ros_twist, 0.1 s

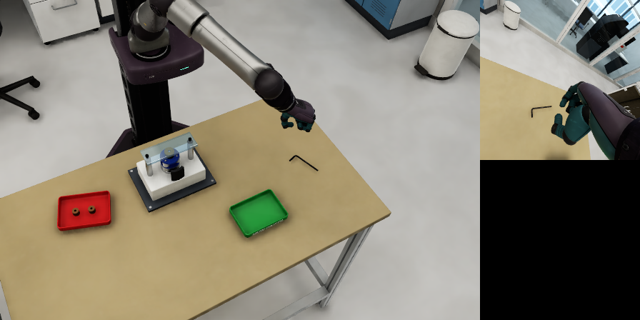R 607 272 185, 0 -2 -100, 22 98 -2, 7, tips 18 31 106, 18 63 108, 6 43 74, -10 40 66, -21 39 60. Base. Camera 1347 -325 1255, -52 29 -80, 43 90 5

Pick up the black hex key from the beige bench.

twist: {linear: {x: 0.024, y: 0.100, z: -0.121}, angular: {x: -0.01, y: -0.04, z: 0.91}}
gripper: {position: 0.007}
thumb: {thumb_x: 0.000, thumb_y: 0.000, thumb_z: 0.000}
index: {index_x: 0.000, index_y: 0.000, index_z: 0.000}
middle: {middle_x: 0.000, middle_y: 0.000, middle_z: 0.000}
ring: {ring_x: 0.000, ring_y: 0.000, ring_z: 0.000}
little: {little_x: 0.000, little_y: 0.000, little_z: 0.000}
cmd_vel: {linear: {x: 0.000, y: 0.000}, angular: {z: 0.00}}
